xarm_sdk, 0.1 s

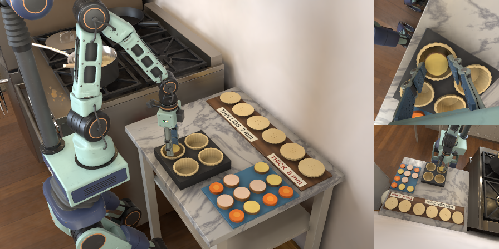R 308 -47 870, 0 0 -100, 76 65 0, 51. Base. Camera -293 -1140 1941, 41 67 -62, 83 -55 -4
arm.set_servo_cartesian([308.3, -47.5, 870.5, 180.0, 0.2, 130.5])
arm.set_gripper_position(317)
base.move(0.0, 0.0, 0.0)

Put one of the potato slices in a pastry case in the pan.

arm.set_servo_cartesian([308.2, -47.4, 869.4, 179.9, 0.2, 130.5])
arm.set_gripper_position(409)
base.move(0.0, -0.1, 0.0)
